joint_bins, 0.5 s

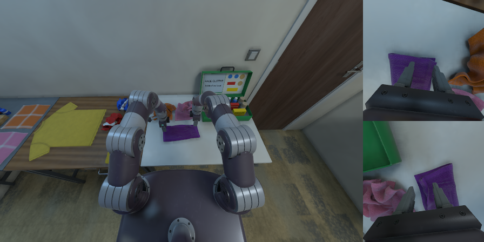R joints -10 52 32 54 0 43 -79, 550 -104 79, -1 0 -100, -100 1 1, 46. L joints -7 53 23 74 0 29 -79, 517 131 53, 1 0 -100, 100 7 1, 46. Torso joints 733. Base. Head 0 54. Camera 17 0 839, 58 0 -81, 0 -100 0

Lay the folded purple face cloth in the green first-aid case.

124 105 144 152 132 108 189 125 125 127 122 123 132 141 70 126 128 128 128 128 128 128
